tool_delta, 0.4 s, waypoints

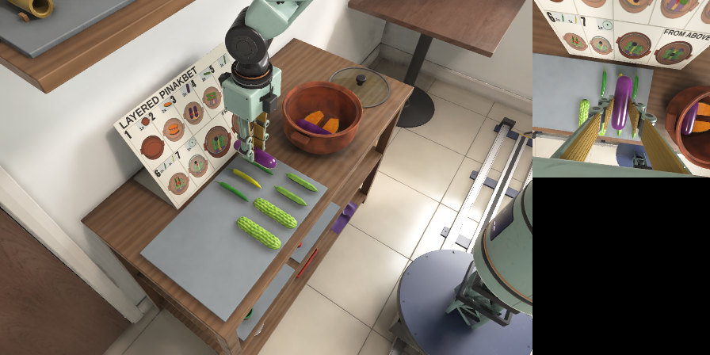R -38 764 652, -2 100 -1, 59 2 81, 35. Camera 1703, 0 81 59, 100 1 0

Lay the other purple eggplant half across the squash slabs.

R478656492498499498492
